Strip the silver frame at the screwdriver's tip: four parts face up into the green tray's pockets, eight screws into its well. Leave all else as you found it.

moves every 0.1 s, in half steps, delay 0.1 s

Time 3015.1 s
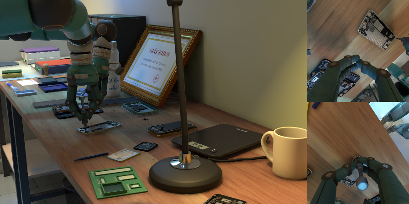C514 R448583541500600500400500506004t500489645i512510646m488511646e447505469 L450583581481595477467471410000t500504644i512496646m488495646e388524608

R503504504500426500500e500502502
R503504504500426500500
R503504504500426500500
R501504504500426500500
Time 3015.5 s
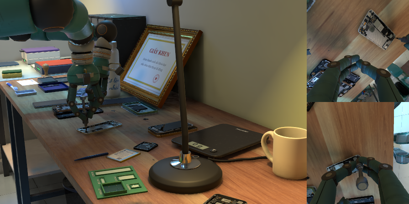C514 R448583542500600500411499454004t500489645i512510646m488511646e447506470 L450583581481595477467471410000t500504644i512496646m488495646e388524609

R501504504500426500500e500502502
R501504504500426500500
R501504504500426500500
R498504502500430500500e500504502
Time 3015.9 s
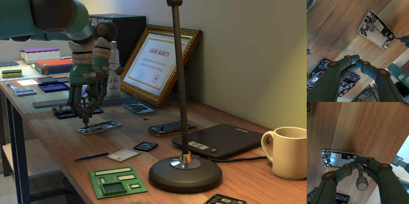C514 R448583543500600500447500415004t500489645i512510646m488511646e447507470 L450583581481595477467471410000t500504644i512496646m488495646e388524609

R498506502500456500500
R498504500500482500500
R500504500
hold
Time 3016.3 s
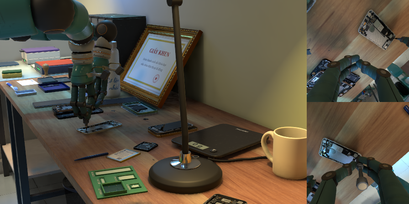C514 R448583543500600500465500406004t500489645i512510646m488511646e447507471 L450583581481595477467471410000t500504644i512496646m488495646e388524609

hold
hold
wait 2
R500500500
R500496500
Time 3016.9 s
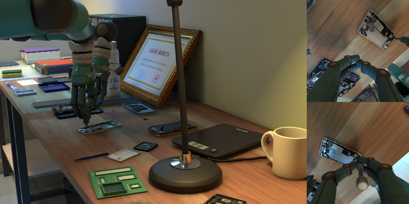C514 R448583543500600500465500406004t500489645i512510646m488511646e447507471 L450583581481595477467471410000t500504644i512496646m488495646e388524609

R500488500
R500482500500506500500
R500486498500538500500
R502494498500572500500e498488500
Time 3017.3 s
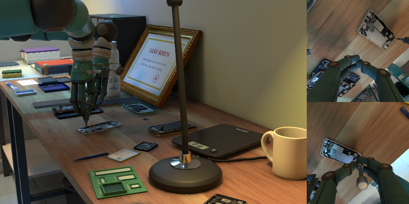C514 R448580543500600500455500411004t500489645i512510646m488511646e447506470 L450583581481595477467471410000t500504644i512496646m488495646e388524609

R501500496500588500500
R502500498500592500500
R499504494500592500500
R501500496500592498500e499492496
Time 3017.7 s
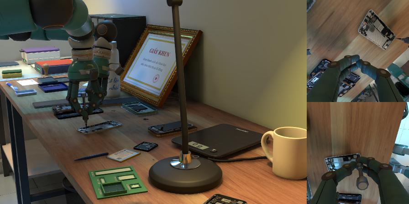C514 R448580542499600500413499450004t500489645i512510646m488511646e447505470 L450583581480595477467471410000t500504644i512496646m488495646e388524608

R499500496500592500500
R497498496500590500500
R497498496500592500500e499494496
R497500496500592500500
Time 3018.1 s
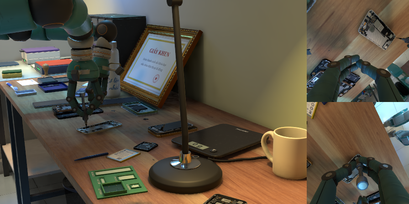C514 R448580542500600500401500515004t500489645i512510646m488511646e447504469 L450583581481595477467471410000t500504644i512496646m488495646e388524608

R498500498500592500500e498488502
R496500499500590500500
R496500501502592500500
R496500499500592500500
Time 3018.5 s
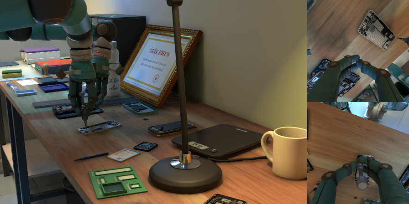C514 R447580541500600500439500579004t500489645i512510646m488511646e447502469 L450583581481595477467471410000t500504644i512496646m488495646e388524609

R496500501500592500500
R496500501500592500500e499492504
R496500503500592500500
R496498503502584500500
